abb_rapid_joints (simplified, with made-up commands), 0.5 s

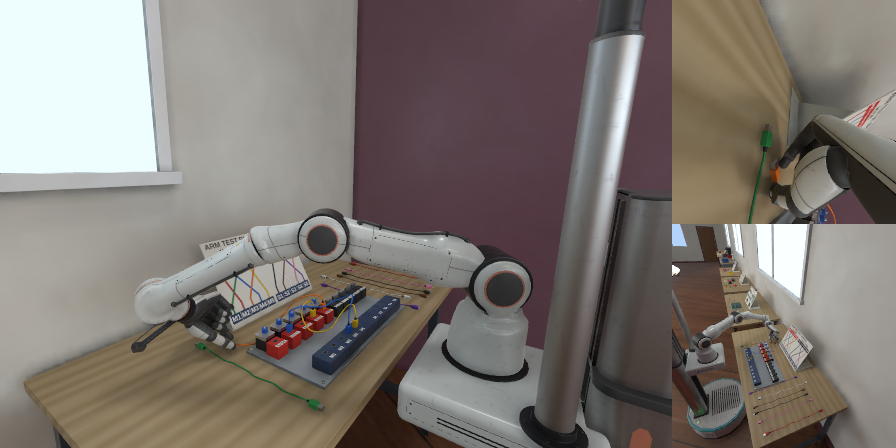R joints -28 70 48 160 -101 -83, 721 142 19, -38 -54 -75, 82 -58 0, 15, tips 21 42 177, 22 94 178, 9 62 105, -14 57 94, -31 56 85. Torso joints 520. Base. Camera 6 700 533, 52 -83 -19, -85 -53 2
MoveAbsJ [-28.3,70.4,48.2,159.9,-101.1,-82.9], v10, fine, tool0;
g_MoveTo 14.8;
Set_thumb [20.7,41.7,176.8];
Set_index [21.8,93.9,178.2];
Set_middle [8.7,61.8,105.4];
Set_ring [-13.9,57.4,93.7];
Set_little [-30.5,55.8,84.9];
Set_torso [520.4];
Set_base [0.0,0.0,0.0];

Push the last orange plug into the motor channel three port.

MoveAbsJ [-28.5,71.0,47.0,160.3,-101.7,-82.9], v10, fine, tool0;
g_MoveTo 1.1;
Set_thumb [21.1,50.9,176.9];
Set_index [22.0,82.6,178.4];
Set_middle [8.6,62.0,105.7];
Set_ring [-14.0,57.4,93.5];
Set_little [-30.3,55.9,85.0];
